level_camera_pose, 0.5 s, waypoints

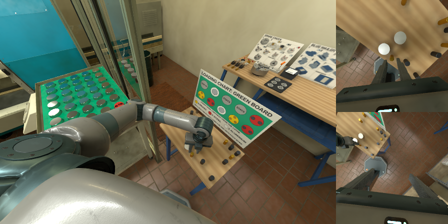R 442 279 23, 0 100 0, 91 0 -42, 128. L 150 676 268, 0 100 0, 99 0 -14, 34. Base. Head 25 50. Camera 763, 0 77 64, 100 0 0
R611570256500600500591500458128 L538669317500600500599500486034 B500500500 E500500

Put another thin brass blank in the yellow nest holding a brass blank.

L538683317
